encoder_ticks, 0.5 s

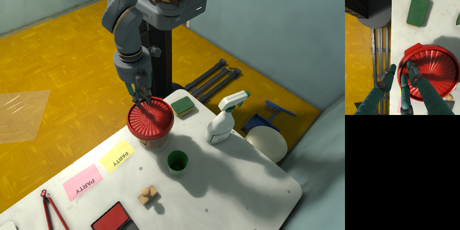R joints 35 27 27 120 -11 39 -28, 336 -367 180, -1 1 -100, 69 72 0, 32. Torso joints 773. Camera 711 -557 710, -40 36 -84, 67 74 0
2445,2352,2353,3414,1927,2494,1734,32,773

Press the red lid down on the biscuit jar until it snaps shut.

2442,2327,2352,3351,1906,2573,1740,32,773
